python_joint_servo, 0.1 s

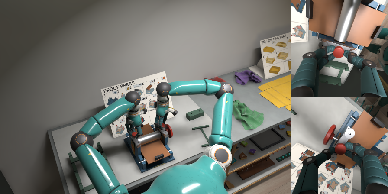R joints 148 77 -93 113 -59 92 127, 429 -179 179, 0 -1 -100, -46 89 -1, 24, tips 0 -20 145, 12 22 146, -12 20 146. L joints 136 41 -72 91 -67 99 -91, 447 -19 178, -1 0 -100, -99 -12 1, 18, tips 0 18 144, 12 -19 146, -12 -17 146. Torso joints 376. Base. Camera -372 443 1177, 65 -42 -63, -54 -84 0
right.servo_j([2.587, 1.342, -1.627, 1.970, -1.025, 1.611, 2.223])
right.gripper.move(0.024)
right.move_thumb(0.000, -0.020, 0.145)
right.move_index(0.012, 0.022, 0.146)
right.move_middle(-0.012, 0.020, 0.146)
left.servo_j([2.378, 0.722, -1.258, 1.584, -1.167, 1.735, -1.582])
left.gripper.move(0.018)
left.move_thumb(0.000, 0.018, 0.144)
left.move_index(0.012, -0.019, 0.146)
left.move_middle(-0.012, -0.017, 0.146)
torso.move(0.376)
base.move(0.000, 0.000, 0.000)

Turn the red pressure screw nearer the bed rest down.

right.servo_j([2.557, 1.344, -1.585, 1.969, -1.035, 1.626, 1.770])
right.gripper.move(0.032)
right.move_thumb(0.000, -0.026, 0.145)
right.move_index(0.012, 0.028, 0.146)
right.move_middle(-0.012, 0.026, 0.146)
left.servo_j([2.380, 0.718, -1.256, 1.581, -1.165, 1.736, -1.591])
left.gripper.move(0.004)
left.move_thumb(0.000, -0.008, 0.131)
left.move_index(0.012, 0.003, 0.137)
left.move_middle(-0.012, 0.003, 0.137)
